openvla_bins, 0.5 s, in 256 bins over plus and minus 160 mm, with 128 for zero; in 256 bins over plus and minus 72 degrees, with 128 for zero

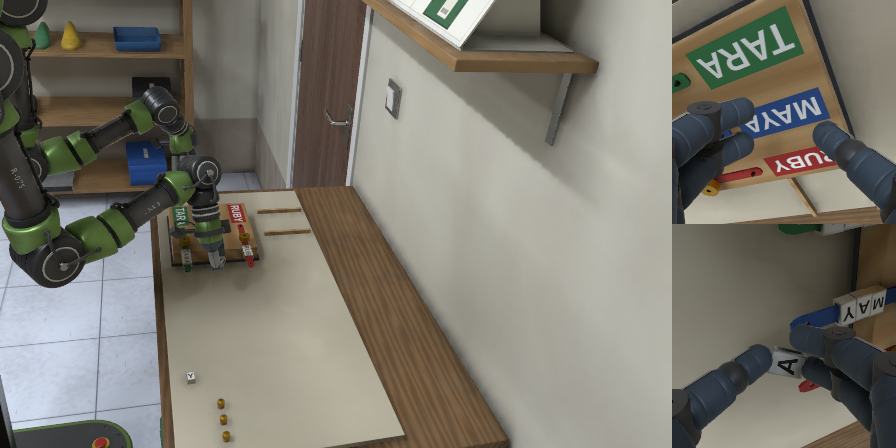R -276 82 1497, 0 61 79, -18 -78 60, 13, tips 0 -16 145, 12 12 145, -12 17 147. L -389 -114 1730, 11 92 39, 24 -40 88, 35, tips 0 26 146, 12 -26 147, -12 -25 146. Base. Camera 957, 10 -86 -51

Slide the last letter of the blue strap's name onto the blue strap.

132 133 133 95 43 92 0 128 128 128 128 128 128 128 128 128 128 128 129 128 128 128 72 128 128 128 128 128 128 128 128 128 128 128 128
